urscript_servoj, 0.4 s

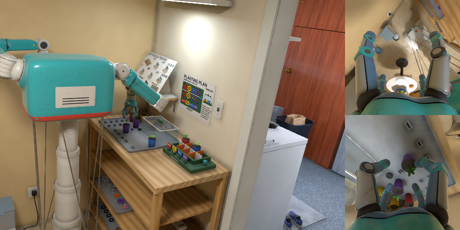R joints -15 53 8 119 54 -100 9, 260 -485 137, -1 -1 -100, 100 9 -1, 70, tips 0 -42 123, 41 0 123, 0 42 123, -42 0 123. L joints 92 34 -71 97 -83 92 -8, 415 51 365, 0 0 -100, 0 -100 0, 126, tips 0 73 123, 73 0 123, 0 -73 123, -73 0 123. Torso joints 668. Base. Camera -1573 418 872, 78 -54 -32, -53 -84 12
servoj([-0.2632, 0.9213, 0.1328, 2.0843, 0.9454, -1.7386, 0.1626]) # right
rq_move(113) # right
set_thumb([0.000, -0.042, 0.123]) # right
set_index([0.041, 0.000, 0.123]) # right
set_middle([0.000, 0.042, 0.123]) # right
set_ring([-0.042, 0.000, 0.123]) # right
servoj([1.6051, 0.5951, -1.2353, 1.6988, -1.4443, 1.6108, -0.1387]) # left
rq_move(0) # left
set_thumb([0.000, 0.073, 0.123]) # left
set_index([0.073, 0.000, 0.123]) # left
set_middle([0.000, -0.073, 0.123]) # left
set_ring([-0.073, 0.000, 0.123]) # left
set_torso([0.668])
set_base([0.000, 0.000, 0.0000])

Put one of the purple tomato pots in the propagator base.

servoj([-0.1907, 0.8958, 0.0583, 2.0344, 0.9079, -1.7270, 0.1714]) # right
set_index([0.042, 0.000, 0.123]) # right
set_ring([-0.043, 0.000, 0.123]) # right
servoj([1.6051, 0.5945, -1.2353, 1.6973, -1.4437, 1.6113, -0.1397]) # left
set_base([0.000, 0.000, -0.0001])
